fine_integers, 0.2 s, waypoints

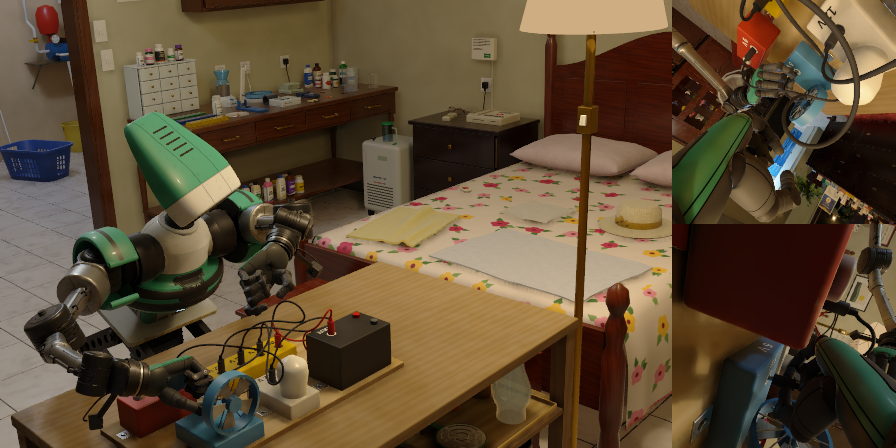R 726 -355 67, 78 43 -45, -50 86 -5, 0, tips 17 39 104, 18 61 108, 7 45 63, -10 43 56, -22 42 51. L 752 -226 231, 86 -51 -7, 47 71 53, 11, tips 18 -28 106, 17 -65 108, 7 -43 74, -10 -40 66, -22 -39 60. Camera 1810 -1114 815, -67 67 -31, 72 69 -5
72616,-35526,6692,-5652,19640,2824,0,1663,3925,10448,1793,6085,10797,655,4520,6267,-1016,4326,5609,-2209,4196,5059,75231,-22563,23075,8613,13974,198,1102,1770,-2836,10604,1741,-6548,10779,662,-4329,7395,-961,-4040,6591,-2153,-3934,5976

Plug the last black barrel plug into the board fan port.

73178,-36107,5692,-5655,19692,2758,0,1965,5490,9518,2141,4206,9660,659,4497,6210,-1076,4376,5532,-2227,4194,5092,75344,-22687,22993,8549,14016,194,1101,1771,-2755,10649,1748,-6622,10797,659,-4328,7403,-966,-4044,6589,-2173,-3908,5991
